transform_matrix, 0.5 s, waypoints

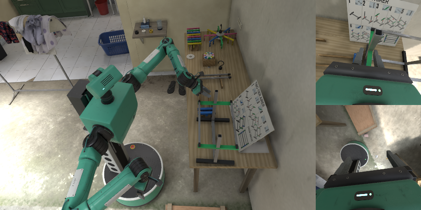R 404 -360 255, 0 0 -100, 0 -100 0, 110. L 598 324 279, 75 15 -65, 20 -98 1, 31. Base. Camera 706 -694 1340, -29 60 -75, 94 31 -11
right matrix: 1.000 0.000 -0.002 0.404 0.000 -1.000 0.002 -0.360 -0.002 -0.002 -1.000 0.255; gripper: 0.110
left matrix: 0.634 0.200 0.747 0.598 0.136 -0.980 0.148 0.324 0.762 0.008 -0.648 0.279; gripper: 0.031
base: 0.000 0.000 0.000

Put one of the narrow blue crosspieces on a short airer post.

right matrix: 1.000 0.000 -0.002 0.404 0.000 -1.000 0.001 -0.359 -0.002 -0.001 -1.000 0.256
left matrix: 0.691 0.235 0.684 0.557 0.174 -0.972 0.159 0.390 0.702 0.010 -0.712 0.202; gripper: 0.027
